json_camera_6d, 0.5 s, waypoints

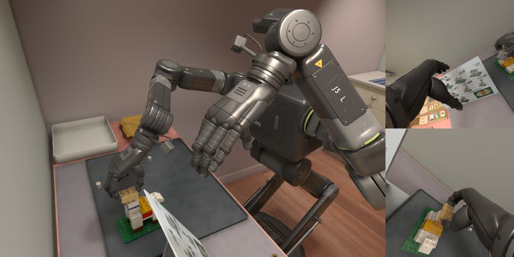R -182 178 712, -3 88 48, -85 23 -47, 42, tips 15 18 124, 24 75 125, 6 75 125, -10 43 56, -22 42 51. L 56 45 459, -3 87 48, 84 -24 48, 96, tips 15 12 123, 21 -106 124, 4 -106 125, -13 -107 122, -28 -104 102. Base. Camera 656, 2 -88 -48
{"right": {"position": [-0.182, 0.178, 0.712], "rotation": [0.528, 0.421, -0.738, -0.849, 0.235, -0.473], "gripper": 0.042, "thumb": [0.015, 0.018, 0.124], "index": [0.024, 0.075, 0.125], "middle": [0.006, 0.075, 0.125], "ring": [-0.010, 0.043, 0.056], "little": [-0.022, 0.042, 0.051]}, "left": {"position": [0.056, 0.045, 0.459], "rotation": [-0.537, -0.421, 0.731, 0.843, -0.241, 0.481], "gripper": 0.096, "thumb": [0.015, 0.012, 0.123], "index": [0.021, -0.106, 0.124], "middle": [0.004, -0.106, 0.125], "ring": [-0.013, -0.107, 0.122], "little": [-0.028, -0.104, 0.102]}, "base": [0.000, 0.000, 0.000]}

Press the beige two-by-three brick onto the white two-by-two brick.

{"right": {"position": [-0.183, 0.178, 0.714], "rotation": [0.527, 0.421, -0.738, -0.849, 0.235, -0.473], "gripper": 0.027, "thumb": [0.017, 0.045, 0.117], "index": [0.022, 0.061, 0.122], "middle": [0.005, 0.061, 0.121], "ring": [-0.010, 0.042, 0.056], "little": [-0.021, 0.041, 0.052]}, "left": {"position": [0.055, 0.045, 0.459], "rotation": [-0.538, -0.420, 0.731, 0.843, -0.241, 0.481], "gripper": 0.096, "thumb": [0.015, 0.012, 0.123], "index": [0.021, -0.106, 0.124], "middle": [0.004, -0.106, 0.125], "ring": [-0.013, -0.107, 0.122], "little": [-0.028, -0.104, 0.102]}, "base": [0.000, 0.000, 0.000]}
